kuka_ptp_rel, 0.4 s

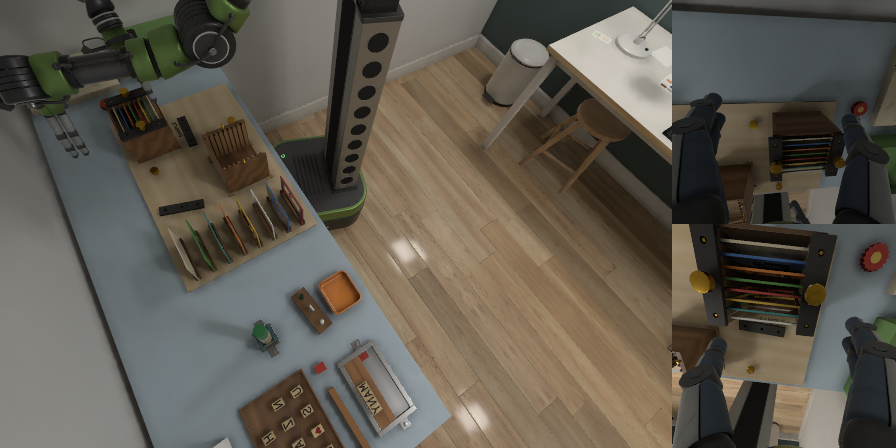R joints -23 27 67 43 -95 85, 559 75 187, 3 8 -100, 50 -87 -5, 126, tips 0 -75 146, 12 74 147, -12 74 147. L joints 9 35 57 45 -83 91, 708 231 208, 12 -7 -99, 24 -97 10, 126, tips 0 75 145, 12 -74 147, -12 -74 147. Torso joints 796. Base. Camera 262 915 917, -18 -38 -91, -97 24 9

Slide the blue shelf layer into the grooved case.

R: PTP_REL {A1 -0.75, A2 -2.96, A3 5.06, A4 -1.46, A5 -0.35, A6 -4.22}
R: GRIP(110.0)
R: SET_thumb({thumb_x 0.0, thumb_y 12.1, thumb_z 0.0})
R: SET_index({index_x 0.0, index_y -12.1, index_z 0.0})
R: SET_middle({middle_x 0.0, middle_y -12.1, middle_z 0.0})
L: PTP_REL {A1 0.56, A2 -1.52, A3 3.23, A4 -0.67, A5 -1.15, A6 0.31}
